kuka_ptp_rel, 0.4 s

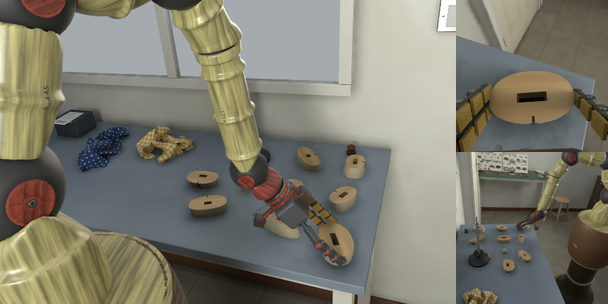R joints 32 23 59 88 61 -34 -14, 425 -408 31, 9 -63 -77, -99 -15 1, 114. Torso joints 297. Base. Camera -328 -356 692, 86 19 -48, 16 -98 -11

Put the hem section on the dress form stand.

PTP_REL {A1 -2.13, A2 -6.44, A3 -6.49, A4 7.25, A5 1.64, A6 7.40, A7 -9.75}
GRIP(92.0)
